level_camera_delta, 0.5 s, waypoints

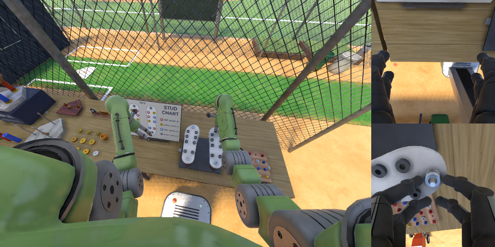R 231 719 444, 13 99 -5, 34 0 94, 27, tips 18 -22 146, 18 21 147, -18 11 143, -18 -11 143. L -281 629 348, 0 100 0, 98 0 -18, 126, tips 18 74 147, 18 -74 147, -18 -74 147, -18 74 147. Base. Camera 914, 0 83 56, 100 0 0

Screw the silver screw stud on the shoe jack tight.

R499500513500407500499t500500501i500501500m500510504r500489503 L500500500500500500500 B500500500
